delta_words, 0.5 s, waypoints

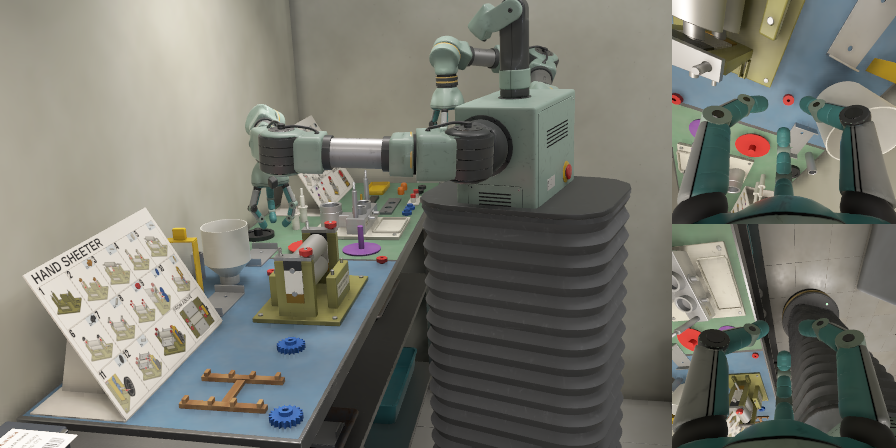R 285 400 2113, 0 100 0, 65 0 -76, 40, tips 0 -28 146, 25 14 147, -24 14 146. L -187 506 1800, -1 100 0, -77 -1 -64, 42, tips 0 29 146, 25 -15 147, -25 -15 146. Base. Camera 669, -2 28 96, 100 7 0

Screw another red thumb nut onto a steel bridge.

R left 1 up 1 near 2 tipaway 0 close 1t500500500i500500500m501500500 L left 1 near 2 tipaway 0t500500500i499501500m500500500 B500499472
